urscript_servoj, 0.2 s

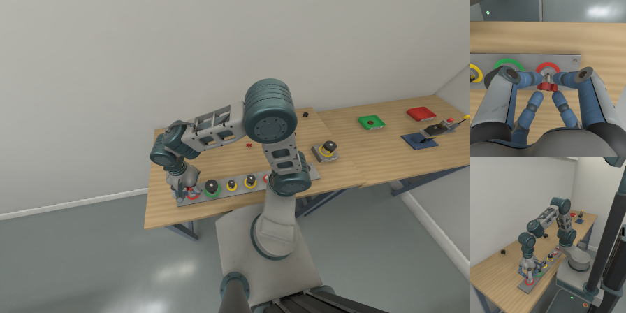R joints 28 -103 17 109 0 54 31, 297 276 78, 0 0 -100, 71 71 0, 31, tips 0 -26 157, 25 0 157, 0 24 157, -24 0 157. Torso joints 575. Base. Head -12 56. Camera 9 148 685, 54 -12 -83, -21 -98 0
servoj([0.4823, -1.8036, 0.2965, 1.8981, -0.0010, 0.9493, 0.5375])
rq_move(206)
set_thumb([0.000, -0.026, 0.157])
set_index([0.025, 0.000, 0.157])
set_middle([0.000, 0.024, 0.157])
set_ring([-0.024, 0.000, 0.157])
set_torso([0.575])
set_base([0.000, 0.000, 0.0000])
set_head([-0.2149, 0.9792])

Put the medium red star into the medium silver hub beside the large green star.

servoj([0.4819, -1.8034, 0.2957, 1.8975, -0.0010, 0.9506, 0.5370])
rq_move(187)
set_thumb([0.000, -0.033, 0.157])
set_index([0.033, 0.000, 0.157])
set_middle([0.000, 0.033, 0.157])
set_ring([-0.033, 0.000, 0.157])
set_base([0.000, 0.000, 0.0001])
set_head([-0.2119, 0.9762])
